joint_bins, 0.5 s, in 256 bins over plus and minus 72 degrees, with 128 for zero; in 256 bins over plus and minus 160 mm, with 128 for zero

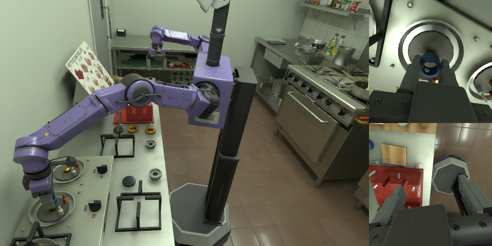R joints 155 84 42 124 60 125 -125, 386 -349 247, 0 0 -100, -87 -50 0, 94. L joints 120 31 -24 52 29 -75 9, 532 608 116, 0 0 -100, 49 -87 0, 34. Torso joints 794. Base. Camera 99 1044 771, 4 -83 -55, -99 -11 9

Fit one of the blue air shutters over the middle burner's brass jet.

128 128 128 128 128 128 128 255 122 129 130 125 128 129 128 0 128 128 128 128
